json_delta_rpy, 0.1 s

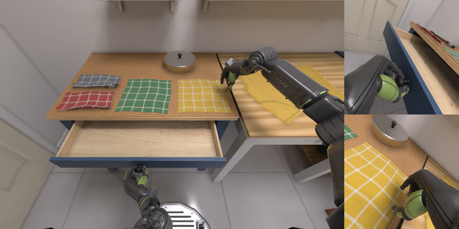R 651 -257 864, -1 9 -100, 99 16 0, 29, tips 15 17 125, 15 77 125, 7 44 74, -10 40 66, -22 39 59. L 306 133 719, 90 -3 -43, -3 -100 0, 6, tips 16 -32 123, 16 -61 123, 7 -45 63, -10 -42 56, -22 -42 51. Base. Head 0 50. Camera 100 -2 1306, 64 0 -77, 0 -100 0

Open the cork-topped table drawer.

{"left": {"position": {"x": -2.6, "y": 0.0, "z": 0.1}, "grip": 0.00}}
